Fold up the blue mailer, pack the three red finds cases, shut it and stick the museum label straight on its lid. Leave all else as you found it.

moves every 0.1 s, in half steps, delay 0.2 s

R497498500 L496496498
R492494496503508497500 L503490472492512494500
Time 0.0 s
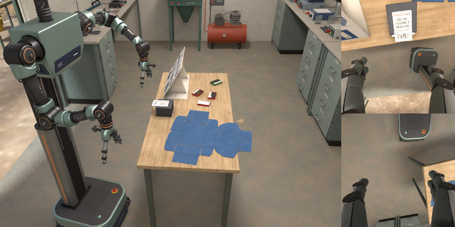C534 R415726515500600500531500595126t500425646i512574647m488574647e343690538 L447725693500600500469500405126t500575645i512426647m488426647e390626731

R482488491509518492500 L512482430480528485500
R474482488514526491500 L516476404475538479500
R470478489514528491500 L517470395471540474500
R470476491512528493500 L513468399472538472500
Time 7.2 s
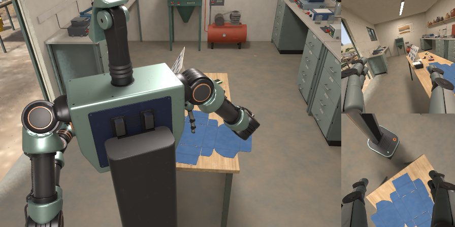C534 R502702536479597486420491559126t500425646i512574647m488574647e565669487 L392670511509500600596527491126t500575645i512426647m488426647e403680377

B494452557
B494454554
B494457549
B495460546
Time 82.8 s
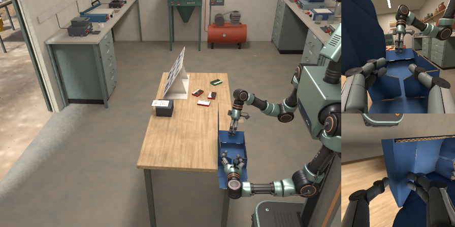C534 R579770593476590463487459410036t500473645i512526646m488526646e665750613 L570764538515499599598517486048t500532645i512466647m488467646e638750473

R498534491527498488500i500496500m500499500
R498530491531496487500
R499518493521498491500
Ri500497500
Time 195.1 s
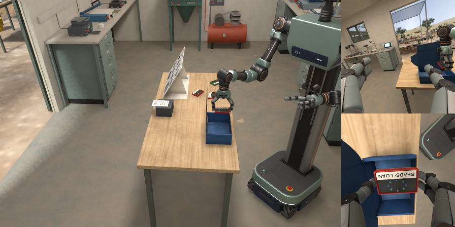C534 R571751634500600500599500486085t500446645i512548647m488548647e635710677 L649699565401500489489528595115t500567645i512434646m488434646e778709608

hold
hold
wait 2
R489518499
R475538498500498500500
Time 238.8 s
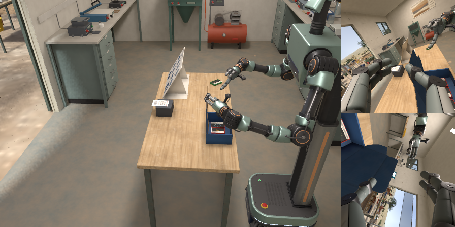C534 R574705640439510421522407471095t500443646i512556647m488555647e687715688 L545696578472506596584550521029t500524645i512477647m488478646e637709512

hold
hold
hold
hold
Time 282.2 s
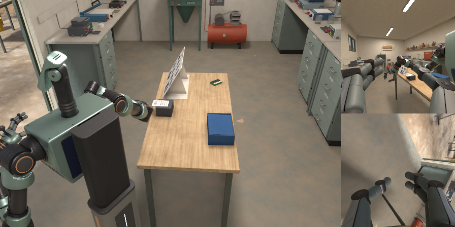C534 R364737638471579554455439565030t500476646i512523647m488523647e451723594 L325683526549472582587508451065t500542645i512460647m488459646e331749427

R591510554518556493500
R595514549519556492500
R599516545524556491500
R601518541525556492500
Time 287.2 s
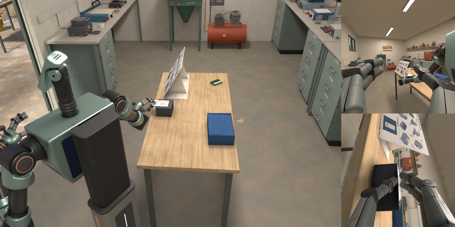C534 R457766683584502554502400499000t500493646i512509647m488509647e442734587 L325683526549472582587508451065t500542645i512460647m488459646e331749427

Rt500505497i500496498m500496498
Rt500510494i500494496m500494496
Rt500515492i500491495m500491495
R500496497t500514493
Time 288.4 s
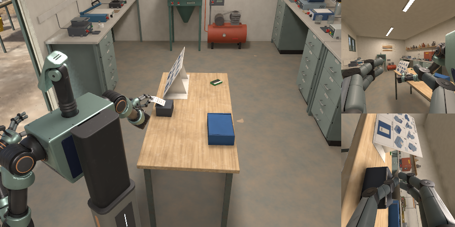C534 R451755684584502554503400500000t500495645i512508646m488508646e444732588 L325683526549472582587508451065t500542645i512460647m488459646e331749427

R484470500
R494488499
hold
hold
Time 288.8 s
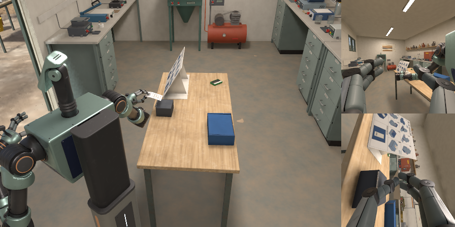C534 R447749685584502554502400500000t500495645i512508646m488508646e443731589 L325683526549472582587508451065t500542645i512460647m488459646e331749427

R460482505487478503500 L490512498500496503500
R418466510471458506500 L477526498498490504500
R397466504469448507500 L476532499500484503500
R389476498474446506500 L477534503502480499500
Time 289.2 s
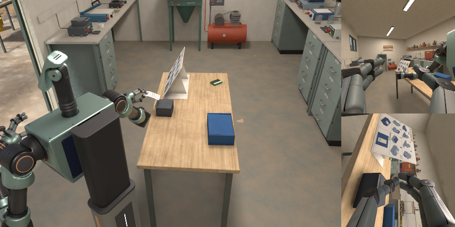C534 R435745687571513569504401514000t500495645i512508646m488508646e447730589 L322686526546474585589509455065t500542645i512460647m488459646e331748423

R393486492478448505500 L479534507502478499500
R394490491481448505500 L479534507499478498500
R395488485484448506500 L480532504499478498500
R393486480485448507500 L478532502497476500500
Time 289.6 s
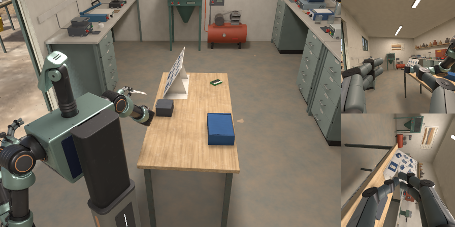C534 R413743686543526587500404529000t500495645i512508646m488508646e452728588 L317693528533473590594508468065t500542645i512460647m488459646e339748419

R394486476487450506500 L479534499496476501500
R395484473488448505500 L477534498494478499500
R395480470488448505500 L477534498493478501500
R397478466490448503500 L478532495494478502500
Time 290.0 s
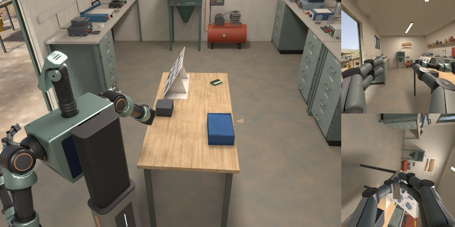C534 R389740682506536593490408537000t500495645i512508646m488508646e454727589 L312701528517475596599507485065t500542645i512460647m488459646e347747416

R400474460493448504500 L478532492494480502500
R405474457494446502500 L478532492491480502500
R404470452494444502500 L477532491493480504500
R410468450494444502500 L478530489493480504500
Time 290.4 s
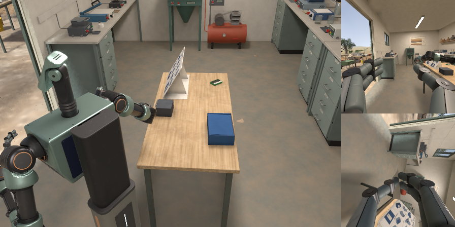C534 R365736673469542585477410536000t500495645i512508646m488508646e454725591 L306709528501481598600509500065t500542645i512460647m488459646e353746412

R415466443497442503500 L479532487491480505500
R419466437497440503500 L479530487491480505500
R428468432495440504500 L477530485491482505500
R432468424494438505500 L477530485491482508500
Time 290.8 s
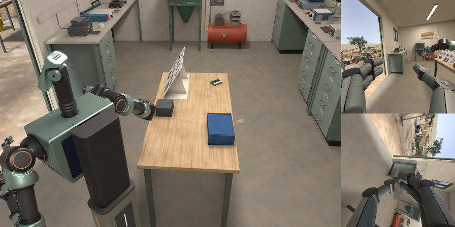C534 R343728658432544559463410525000t500495645i512508646m488508646e454721594 L300717525485488598598513516065t500542645i512460647m488459646e358744409

R444472419491440508500 L479530484491482508500
R454476413488440510500 L478530482491480508500
R465480407486440514500 L480530482491480508500
R475478404483442517500 L482530484489482506500
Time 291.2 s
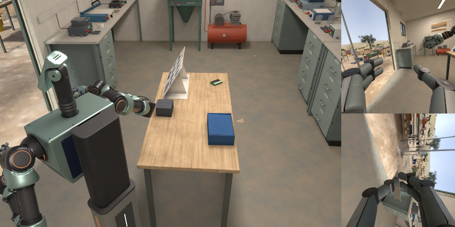C534 R332723642413542526460409515000t500495645i512508646m488508646e453719597 L295723522474493596594520527065t500542645i512460647m488459646e361742406

R483476400479444522500 L481534487489482506500
R488476406478450523500 L483534488489482506500
R497484443484470516500 L491520492
R502494480
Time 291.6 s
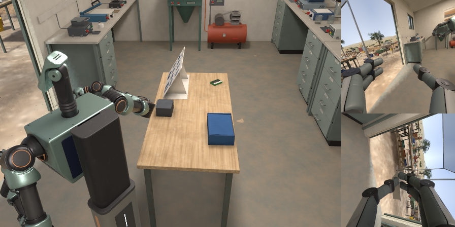C534 R327718620406528483469406513000t500495645i512508646m488508646e451721596 L291731520461499592589527538065t500542645i512460647m488459646e368742409

hold
hold
hold
hold
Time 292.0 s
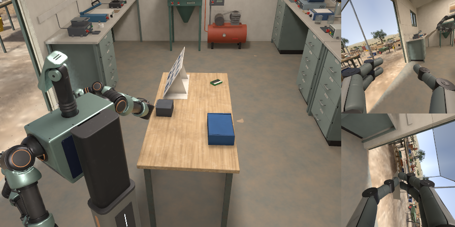C534 R327717618406525478471405514000t500495645i512508646m488508646e451722595 L290732519460500592588527538065t500542645i512460647m488459646e369741409

hold
L499498498500498500500
hold
L502498499500500500500
hold
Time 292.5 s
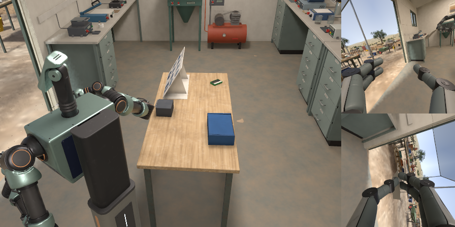C534 R327717618406526478471405514000t500495645i512508646m488508646e451722596 L290732520459500591588527539065t500542645i512460647m488459646e369742410

hold
B499500500
B496498501
B491497503
B486495504
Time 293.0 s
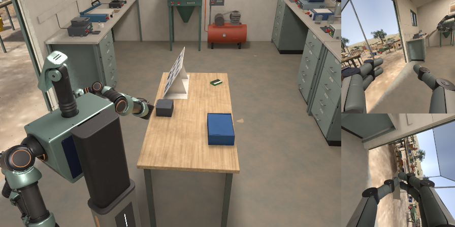C534 R327717618406526478471405515000t500495645i512508646m488508646e451722595 L290732520460500591588527539065t500542645i512460647m488459646e370742410

R505496496 B481493505
Rt500510496i500490496m500490496 B477492506
B472490507
B468489509
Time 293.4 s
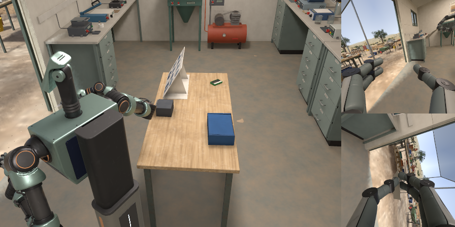C534 R332717614406526477471405514000t500495645i512508646m488508646e457722594 L297732516458500591587527540065t500542645i512460647m488459646e379742406

B464487510
B460486511
B457484512
B452483513
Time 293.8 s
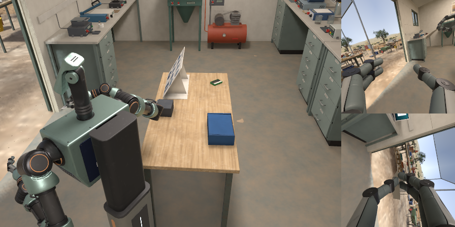C534 R345717607407526474470405513000t500495645i512507646m488507646e470722590 L313732507456500590586527543065t500542645i512460647m488459646e397742401

B450482513
B446480515
B443479516
B442479516
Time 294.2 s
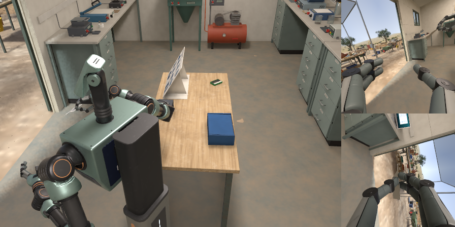C534 R362717597408526470470405512000t500495645i512507646m488507646e488722586 L334732496452500588584527546065t500542645i512460647m488459646e423742393

B439478516
B436477517
B434476518
B434475518
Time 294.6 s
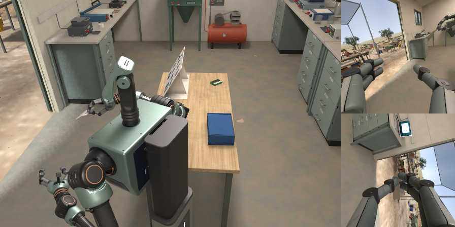C534 R380718588409526466469405510000t500495645i512507646m488507646e509722581 L357732486448500585582527550065t500542645i512460647m488459646e454742386

B432474519
L502498499 B432475519
B431475519
B430474519
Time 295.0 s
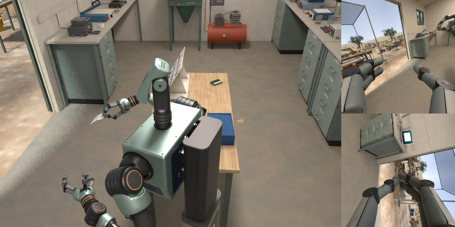C534 R405717577411525461469405509000t500495645i512507646m488507646e533722578 L388732474443500582579527555065t500542645i512460647m488459646e490742380

B431475519
B431475519
B433475518
B434475518
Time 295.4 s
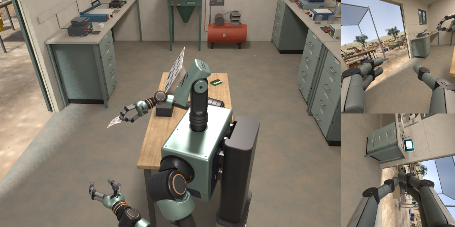C534 R430717567414525456468405507000t500495645i512507646m488507646e559722576 L419732463438500579576527559065t500542645i512460647m488459646e527742376

B434476518
B436477518
B438477517
B441478516
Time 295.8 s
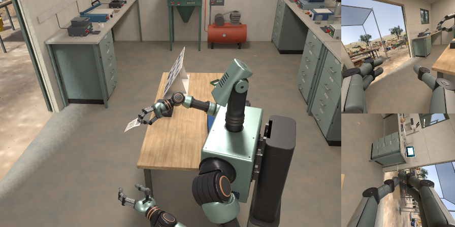C534 R458717559417526451468405505000t500495645i512507646m488507646e583722576 L454732455434500575572527564065t500542645i512460647m488459646e562742374

B443480515
B446481515
B448481515
B453482513
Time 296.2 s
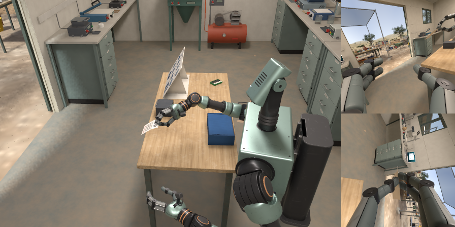C534 R480717554419525447468405503000t500495645i512507646m488507646e604722576 L481732449430500571569527567065t500542645i512460647m488459646e593742374

B457484512
B459485511
B463487510
B467488509
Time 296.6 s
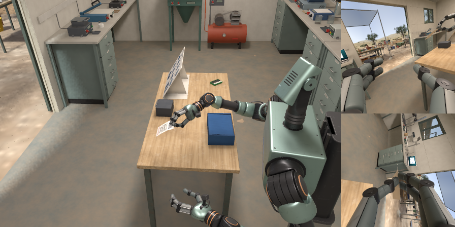C534 R498717551421525444468405502000t500495645i512507646m488507646e620722578 L502731446427500569566527570065t500542645i512460647m488459646e617742375

B471490508
B476492506
B480493505
B485495504
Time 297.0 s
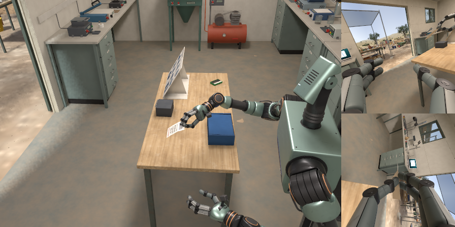C534 R510717549423525442468405501000t500495645i512507646m488507646e631722579 L516731444426500567564527571065t500542645i512460647m488459646e633742376

B490496503
B495498502
B497497501
B495492500
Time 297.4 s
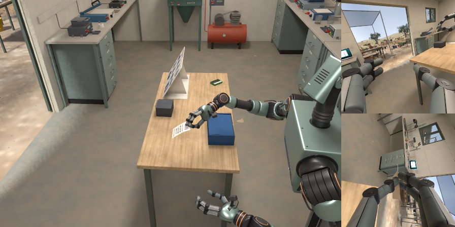C534 R514717548423525441468405501000t500495645i512507646m488507646e635722579 L522731444425500566564527572065t500542645i512460647m488459646e639742376

B491482500
B485471501
B479462501
B475454501
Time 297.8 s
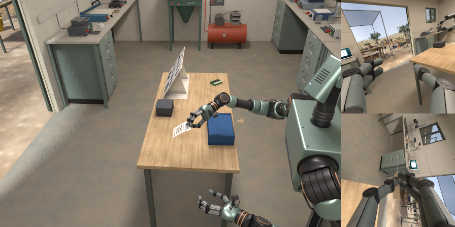C534 R516717551424526441467405501000t500495645i512507646m488507646e640722586 L524732447425500566564527572065t500542645i512460647m488459646e644742382

B473449502
B471446502
B469443502
B469443502
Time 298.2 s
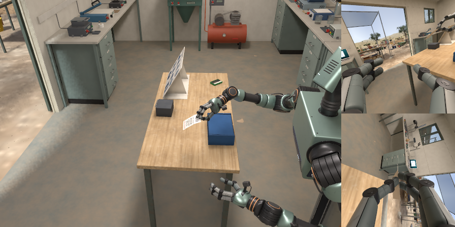C534 R532717569424525441468405501000t500495645i512507646m488507646e656722604 L541731465425500566563527572065t500542645i512460647m488459646e661742401

B472447501
B473449501
B476455501
B480463501
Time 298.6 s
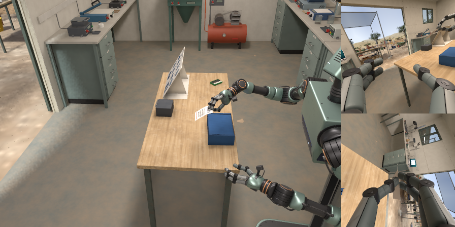C534 R551717590424525440468405501000t500495645i512507646m488507646e674722625 L560731486424500565563528573065t500542645i512460647m488459646e680742422

B485471501
B490481501
B495491500
hold
